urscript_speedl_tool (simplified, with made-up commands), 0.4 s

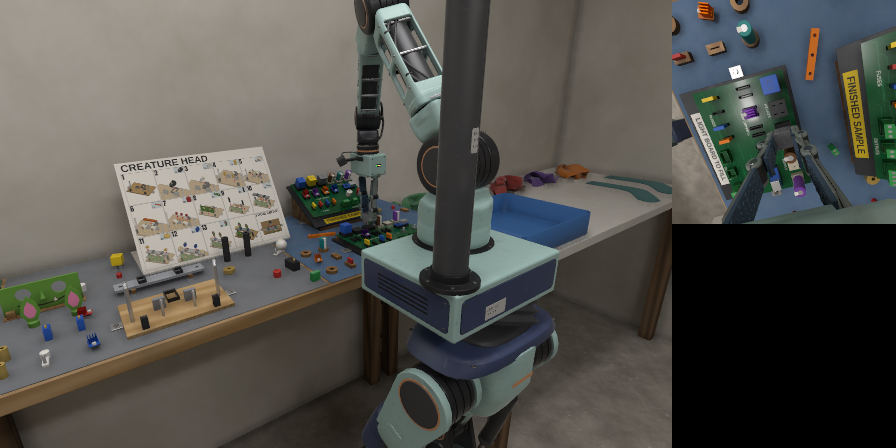R 86 375 1175, 0 100 0, -56 0 83, 24. Base. Camera 448, -1 33 94, 100 3 0

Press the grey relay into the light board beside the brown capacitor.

speedl(in_tool([-0.001, 0.002, 0.028, 0.00, 0.02, 0.00]), a=5)
rq_move(255)
set_base([0.000, 0.000, 0.000])
